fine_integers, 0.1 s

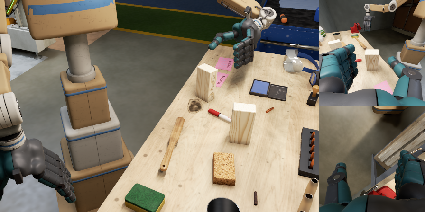R 662 -241 67, 0 0 -100, 0 100 0, 156, tips 0 -96 181, 43 93 184, 14 93 184, -14 93 184, -43 93 184. L 317 545 180, 33 -91 -26, -94 -34 1, 98, tips 0 63 180, 43 -60 184, 14 -60 184, -14 -60 184, -43 -60 184. Camera 1281 -123 715, -76 30 -58, 37 93 -1
66207,-24142,6698,5,-31390,46,15640,0,-9582,18063,4273,9285,18368,1424,9285,18368,-1425,9285,18368,-4273,9285,18368,31731,54522,17961,16841,-11687,12892,9770,0,6328,18045,4273,-6021,18383,1424,-6021,18383,-1424,-6021,18383,-4273,-6021,18383

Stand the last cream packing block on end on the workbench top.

done
